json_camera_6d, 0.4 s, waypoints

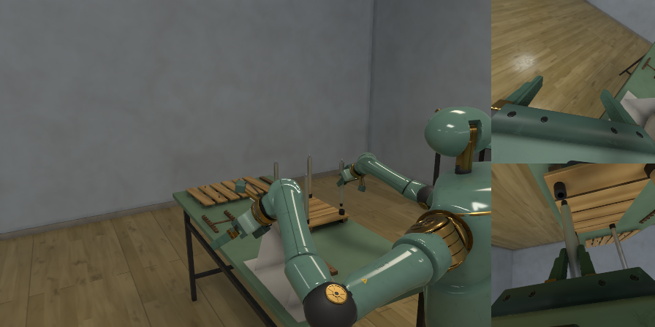R 444 90 1903, -31 44 84, -89 18 -42, 21. L -45 185 1064, -66 52 54, 49 -25 84, 110. Base. Camera 828, -4 -96 -28
{"right": {"position": [0.444, 0.090, 1.903], "rotation": [0.335, 0.880, -0.338, -0.891, 0.179, -0.418], "gripper": 0.021}, "left": {"position": [-0.045, 0.185, 1.064], "rotation": [-0.566, -0.820, 0.085, 0.488, -0.251, 0.836], "gripper": 0.110}, "base": [0.000, 0.000, 0.000]}

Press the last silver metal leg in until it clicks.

{"right": {"position": [0.444, 0.094, 1.905], "rotation": [0.298, 0.886, -0.355, -0.904, 0.143, -0.404], "gripper": 0.011}, "left": {"position": [-0.044, 0.185, 1.064], "rotation": [-0.566, -0.820, 0.085, 0.488, -0.251, 0.836], "gripper": 0.110}, "base": [0.000, 0.000, 0.000]}
